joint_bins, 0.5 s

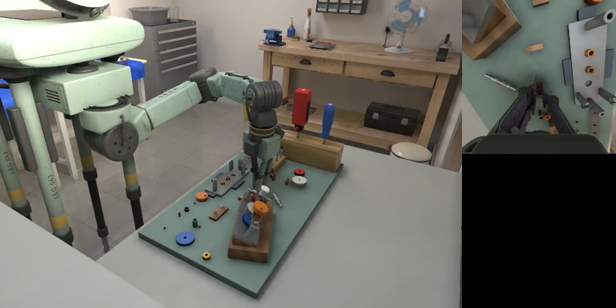R joints -84 101 74 117 -107 -99 67, 603 164 892, 0 0 -100, -97 23 0, 9. Torso joints 575. Base. Camera 941 -519 1384, -47 75 -47, 84 54 1

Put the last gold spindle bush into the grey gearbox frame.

128 132 123 125 122 125 115 1 128 128 128 128
